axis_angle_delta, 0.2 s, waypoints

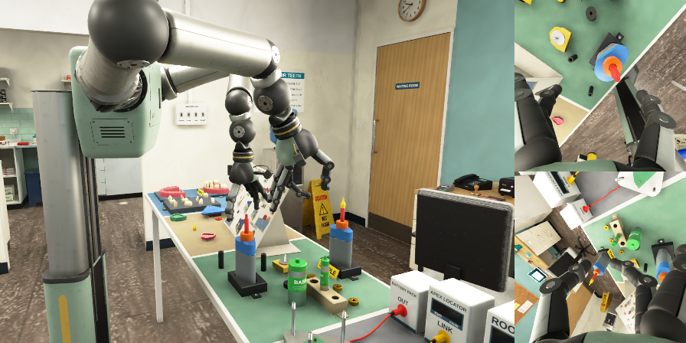R 522 -304 345, 46 18 -87, -89 14 -44, 27, tips 0 -23 145, 23 103 129, 0 22 147, -23 102 129. L 384 -49 226, 1 0 -100, -66 -75 -1, 115, tips 0 66 145, 23 -103 129, 0 -67 147, -23 -101 130. Base. Camera 289 -1080 525, 13 98 -17, 99 -13 0

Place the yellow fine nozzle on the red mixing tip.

right position: 0.0 0.1 0.0; rotation: -1.00 0.03 -0.02 0.1; gripper: 2.7; thumb: 0.0 0.0 0.0; index: 0.0 -0.1 0.0; middle: 0.0 0.0 0.0; ring: 0.0 -0.1 0.0
left position: -1.3 5.0 -1.8; rotation: -0.07 -0.06 1.00 9.6; gripper: 9.9; thumb: 0.0 -0.8 0.0; index: 0.0 0.0 0.0; middle: 0.0 1.0 0.0; ring: 0.0 -0.1 -0.1
base: 0.0 0.0 0.0
